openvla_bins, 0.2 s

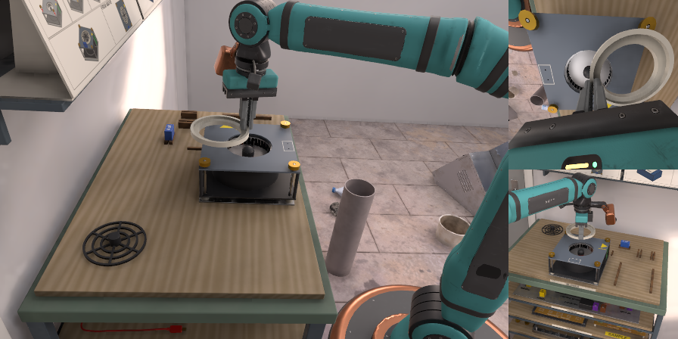R -18 -106 854, -9 83 56, -95 9 -29, 4. Camera 560, 7 -83 -56

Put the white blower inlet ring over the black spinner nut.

153 130 141 128 129 127 0
